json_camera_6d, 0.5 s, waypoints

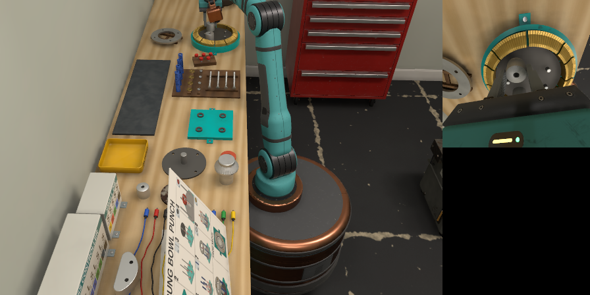R -54 -626 2165, -1 74 67, 100 -6 8, 41. Camera 1061, 1 -74 -67
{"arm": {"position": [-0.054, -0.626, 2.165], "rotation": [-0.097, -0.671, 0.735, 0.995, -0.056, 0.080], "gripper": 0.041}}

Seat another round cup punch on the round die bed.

{"arm": {"position": [-0.055, -0.618, 2.173], "rotation": [-0.097, -0.670, 0.736, 0.995, -0.056, 0.080], "gripper": 0.055}}
